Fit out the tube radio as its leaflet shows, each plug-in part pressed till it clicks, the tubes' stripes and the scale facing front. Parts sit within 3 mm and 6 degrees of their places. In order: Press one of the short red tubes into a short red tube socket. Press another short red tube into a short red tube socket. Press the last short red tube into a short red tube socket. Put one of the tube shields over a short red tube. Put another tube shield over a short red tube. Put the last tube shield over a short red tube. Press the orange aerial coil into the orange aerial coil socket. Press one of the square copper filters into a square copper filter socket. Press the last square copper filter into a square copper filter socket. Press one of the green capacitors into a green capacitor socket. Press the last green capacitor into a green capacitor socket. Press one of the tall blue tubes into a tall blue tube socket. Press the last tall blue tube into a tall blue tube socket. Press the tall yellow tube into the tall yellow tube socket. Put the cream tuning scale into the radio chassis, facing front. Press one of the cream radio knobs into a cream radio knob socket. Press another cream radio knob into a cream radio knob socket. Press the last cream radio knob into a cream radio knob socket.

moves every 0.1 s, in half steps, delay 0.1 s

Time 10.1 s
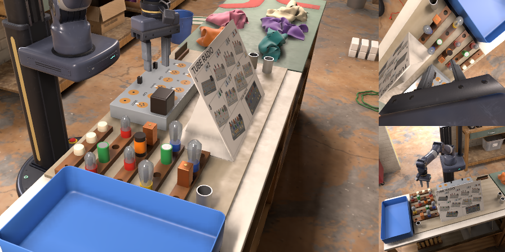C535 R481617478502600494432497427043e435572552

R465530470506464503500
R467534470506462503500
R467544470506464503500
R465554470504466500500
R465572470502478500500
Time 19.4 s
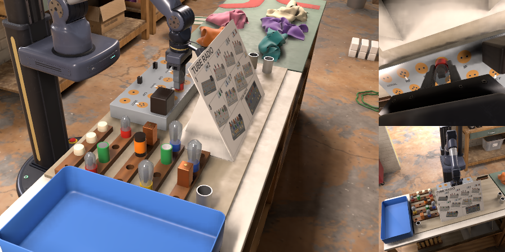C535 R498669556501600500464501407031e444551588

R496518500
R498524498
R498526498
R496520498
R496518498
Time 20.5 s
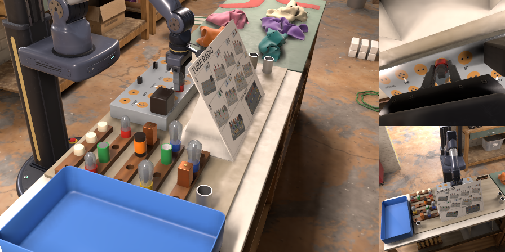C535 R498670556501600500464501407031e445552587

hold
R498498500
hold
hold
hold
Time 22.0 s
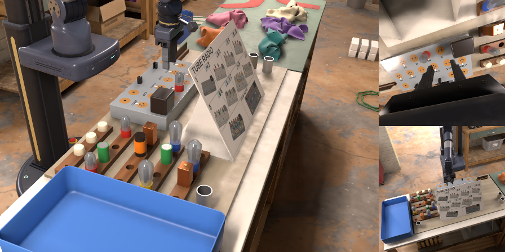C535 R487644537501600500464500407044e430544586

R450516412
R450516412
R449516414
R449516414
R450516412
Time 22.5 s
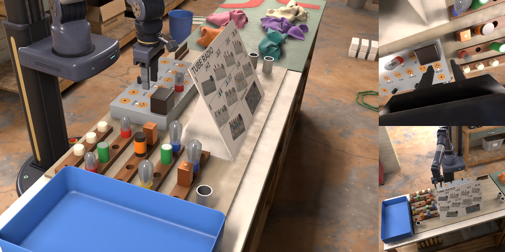C535 R474648512501600500464501407044e428550572

R450516412
R450516412
R450514412
R450514412
R450516412
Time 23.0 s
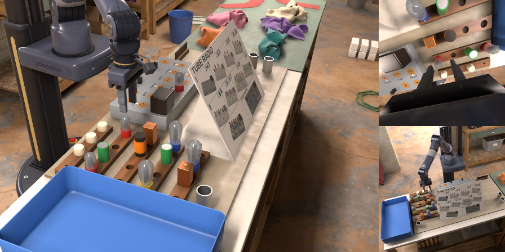C535 R460653487501600500464500407044e425560557

R449516414
R449514414500500498500
R450514412
R451516414
R460514429
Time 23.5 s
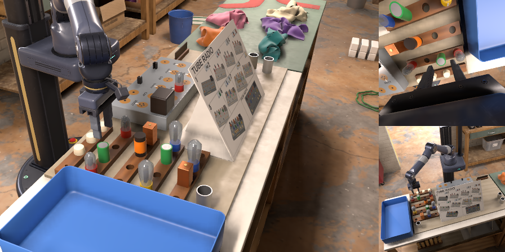C535 R446657463501600501464501407044e420578541

R470510448
R483510472
R493514491
R498510500
R500504502
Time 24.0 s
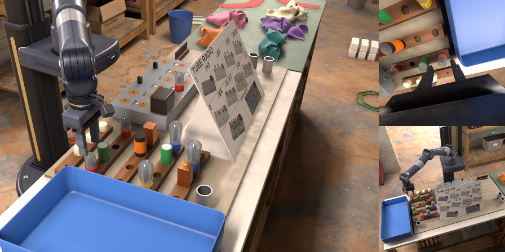C535 R442661455501600501465501406044e418588536

R500500502
hold
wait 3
R500498504
hold
R502498504
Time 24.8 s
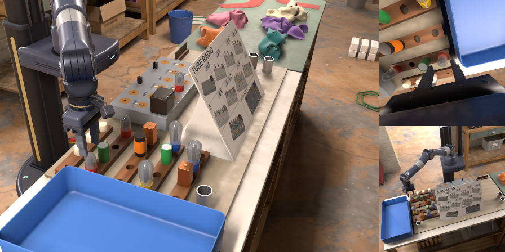C535 R442661456501600500464501407044e418587536

hold
hold
R496502504
R492510503
R494532501
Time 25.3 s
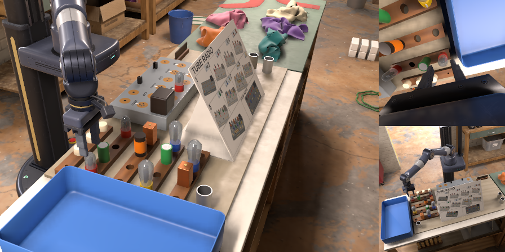C535 R442662456501600500465501407044e418587536

R498556502
R500568502
R500562502
R500544502
R500524502
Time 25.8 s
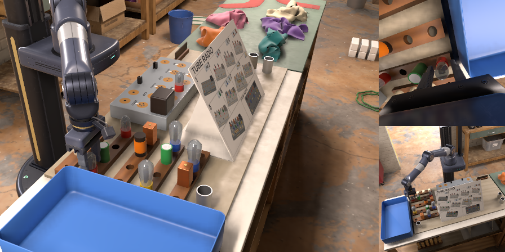C535 R442678456501600501464501407044e419593534

R500510502
hold
hold
R498498502500500500460
R498498502500500500460
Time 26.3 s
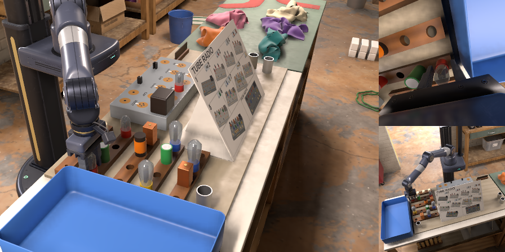C535 R442680456501600501465501407039e419594533

R500498502498500500461
hold
hold
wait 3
R498480502
R500460504
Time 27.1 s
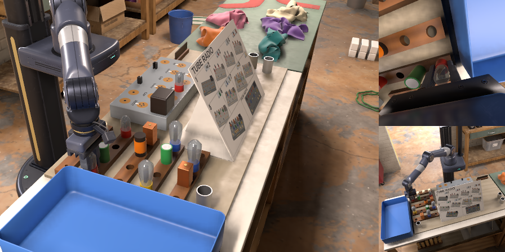C535 R442679456501600500465500407031e419593534

R503436510
R508422519
R518418538
R529420560
R540436577
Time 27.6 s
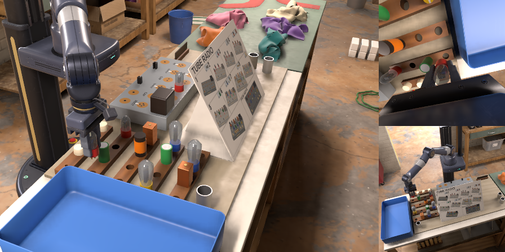C535 R445661462501600499464500407031e420576542

R544452590
R547466596502500500500
R547476596
R549484598
R549490598
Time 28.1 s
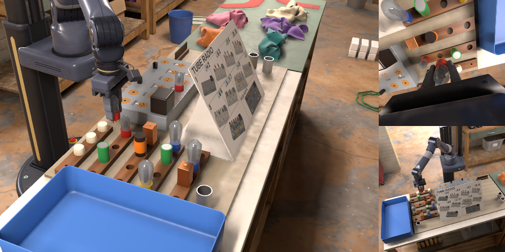C535 R457651486501600500464500407031e423557559

R549492596
R551490596
R551490598
R549492598
R547492596500500500500
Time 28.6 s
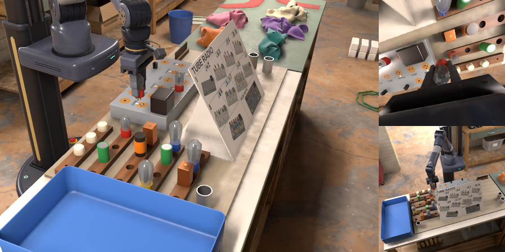C535 R473648516501600500464500407031e427548575

R549490596
R549490596
R549492596
R549492596
R550490594
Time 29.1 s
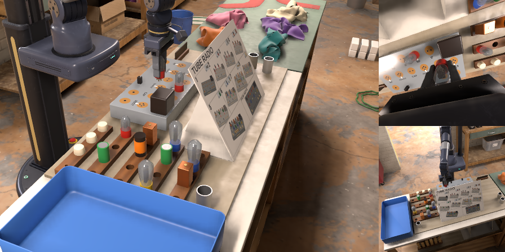C535 R485647540501600499464500407031e430543588

R549492598
R549492596
R548496594
R548500594
R548510594
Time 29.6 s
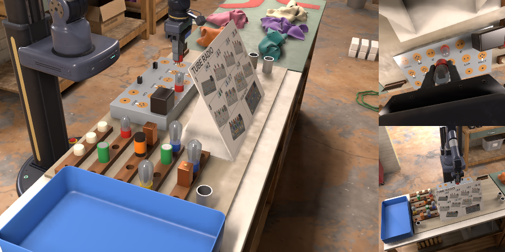C535 R499645566501600500464500407031e434542599

R546520588
R533532564
R520538538
R508534517
R502522504500500500500
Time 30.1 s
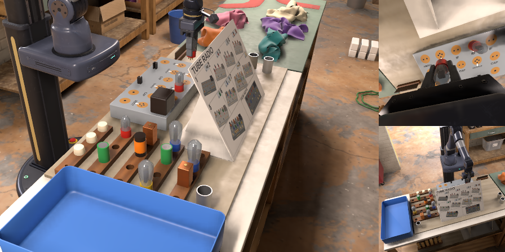C535 R509653584501600500464500407031e442545604

R496512498
R496504498
hold
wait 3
R498500498
hold
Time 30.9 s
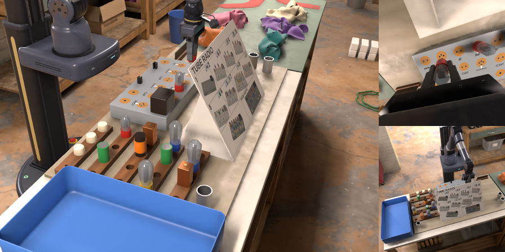C535 R509656584501600500464500407031e443546603

R498498498
hold
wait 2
R498514500
R498530500502500498500
R498540500
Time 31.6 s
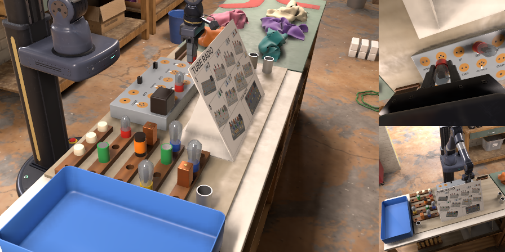C535 R509659584501600501464501407031e444547603

R498538500
R498530502
R498522502
R498520500
R498522500
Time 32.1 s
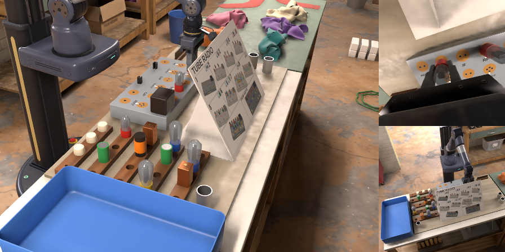C535 R509667584502600501464501407031e448550601

hold
R496506498
hold
hold
R496510498
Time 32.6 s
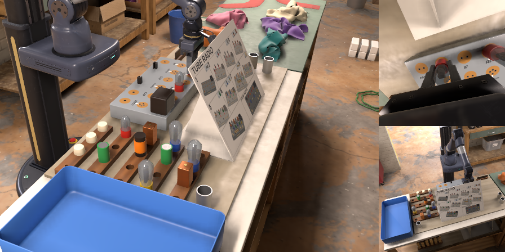C535 R509669584502600501464502407031e449551601

R496518498
R496522498
R496526498
R496520498
R496518498
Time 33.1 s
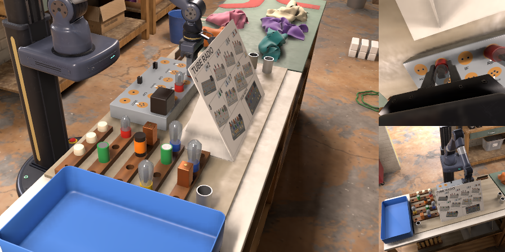C535 R509670584502600501464502407031e450552601

R496508498
R496498498
R496496498
hold
hold
R496496498498500500510
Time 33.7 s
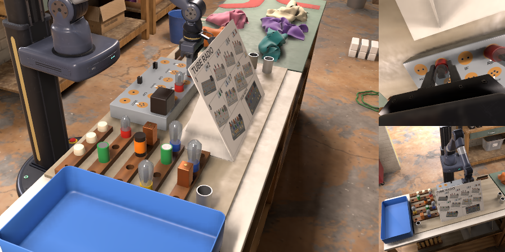C535 R509670584502600501464502407031e450551601

hold
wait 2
R498498500
hold
hold
R498470500
